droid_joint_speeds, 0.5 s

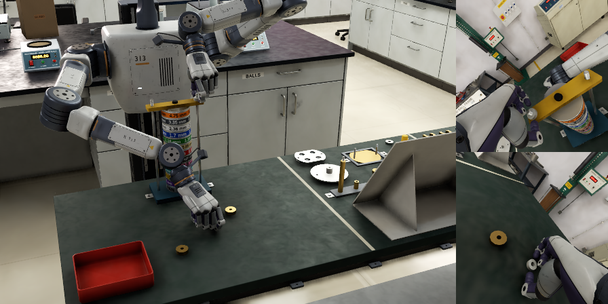R joints 86 18 -110 82 54 -40 57, 627 21 -4, 3 2 -100, 87 50 4, 19, tips 17 24 106, 17 71 108, 6 44 75, -10 40 66, -21 39 59. L joints 133 33 -102 132 86 -81 100, 411 68 284, 4 0 -100, -100 -2 -4, 19, tips 17 -23 106, 17 -71 108, 6 -43 74, -10 -41 65, -22 -40 59. Torso joints 599. Base. Camera 1772 -300 800, -85 29 -43, 32 95 -1

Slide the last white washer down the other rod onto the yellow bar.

[0.00, 0.00, 0.00, 0.00, 0.00, 0.00, 0.00, 0.90, 0.002, 0.009, 0.000, 0.002, -0.018, -0.001, 0.000, 0.000, 0.000, 0.000, 0.000, 0.000, 0.000, 0.000, 0.000, 0.00, 0.00, 0.00, 0.00, 0.00, 0.00, 0.00, 0.80, 0.000, 0.000, 0.000, 0.000, 0.000, 0.000, 0.000, 0.000, 0.000, 0.000, 0.002, 0.002, 0.000, 0.000, 0.000, 0.000, 0.000, 0.000, 0.000]
